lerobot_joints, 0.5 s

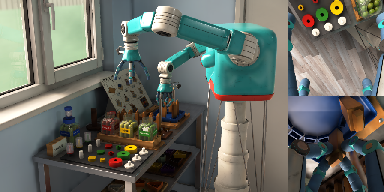R joints 27 70 -52 120 64 -72 -16, 334 -332 110, 3 9 -100, 37 93 9, 15, tips 0 -15 120, 19 0 122, 0 13 121, -18 0 122. L joints 106 41 -92 88 -68 79 -26, 479 104 369, 0 0 -100, 0 -100 0, 126, tips 0 73 123, 73 0 123, 0 -73 123, -73 0 123. Torso joints 492. Base. Camera 346 1711 732, 5 -96 -27, -100 -5 -1
{"right_j1.pos": 26.7, "right_j2.pos": 69.7, "right_j3.pos": -51.9, "right_j4.pos": 119.8, "right_j5.pos": 63.7, "right_j6.pos": -72.1, "right_j7.pos": -15.6, "right_grip.pos": 12, "right_thumb_x.pos": 0.0, "right_thumb_y.pos": -15.1, "right_thumb_z.pos": 120.3, "right_index_x.pos": 18.9, "right_index_y.pos": 0.0, "right_index_z.pos": 122.0, "right_middle_x.pos": 0.0, "right_middle_y.pos": 13.2, "right_middle_z.pos": 120.6, "right_ring_x.pos": -18.3, "right_ring_y.pos": 0.0, "right_ring_z.pos": 121.9, "left_j1.pos": 106.1, "left_j2.pos": 41.4, "left_j3.pos": -92.5, "left_j4.pos": 88.1, "left_j5.pos": -68.5, "left_j6.pos": 78.9, "left_j7.pos": -26.1, "left_grip.pos": 100, "left_thumb_x.pos": 0.0, "left_thumb_y.pos": 72.7, "left_thumb_z.pos": 123.1, "left_index_x.pos": 72.8, "left_index_y.pos": 0.0, "left_index_z.pos": 123.1, "left_middle_x.pos": 0.0, "left_middle_y.pos": -72.8, "left_middle_z.pos": 123.1, "left_ring_x.pos": -72.8, "left_ring_y.pos": 0.0, "left_ring_z.pos": 123.1, "t1.pos": 492.2, "forward.pos": 0.0, "left.pos": 0.0, "turn_left.pos": 0.0}

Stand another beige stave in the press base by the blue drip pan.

{"right_j1.pos": 23.8, "right_j2.pos": 74.9, "right_j3.pos": -47.9, "right_j4.pos": 122.2, "right_j5.pos": 69.4, "right_j6.pos": -65.2, "right_j7.pos": -19.1, "right_grip.pos": 13, "right_thumb_x.pos": 0.0, "right_thumb_y.pos": -14.2, "right_thumb_z.pos": 119.9, "right_index_x.pos": 18.9, "right_index_y.pos": 0.0, "right_index_z.pos": 122.0, "right_middle_x.pos": 0.0, "right_middle_y.pos": 14.4, "right_middle_z.pos": 120.9, "right_ring_x.pos": -18.3, "right_ring_y.pos": 0.0, "right_ring_z.pos": 121.8, "left_j1.pos": 106.1, "left_j2.pos": 41.4, "left_j3.pos": -92.5, "left_j4.pos": 88.1, "left_j5.pos": -68.5, "left_j6.pos": 78.9, "left_j7.pos": -26.1, "left_grip.pos": 100, "left_thumb_x.pos": 0.0, "left_thumb_y.pos": 72.7, "left_thumb_z.pos": 123.1, "left_index_x.pos": 72.8, "left_index_y.pos": 0.0, "left_index_z.pos": 123.1, "left_middle_x.pos": 0.0, "left_middle_y.pos": -72.8, "left_middle_z.pos": 123.1, "left_ring_x.pos": -72.8, "left_ring_y.pos": 0.0, "left_ring_z.pos": 123.1, "t1.pos": 492.2, "forward.pos": 0.0, "left.pos": 0.0, "turn_left.pos": 0.0}
